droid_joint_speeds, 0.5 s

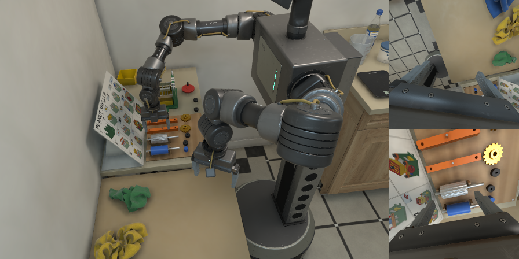R joints 92 12 -117 78 -65 8 70, 577 -144 100, -1 0 -100, -100 6 1, 94. L joints 138 49 -130 132 -69 20 -136, 401 340 313, 0 0 -100, 84 -54 0, 110. Torso joints 841. Base. Camera 508 874 1059, -7 -71 -70, -99 16 -6

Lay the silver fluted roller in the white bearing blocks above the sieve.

[-0.04, -0.01, -0.01, -0.04, 0.02, -0.02, -0.02, 0.14, 0.00, -0.01, 0.00, 0.00, 0.00, 0.00, 0.00, 0.00, 0.000, 0.000, 0.000, 0.000]
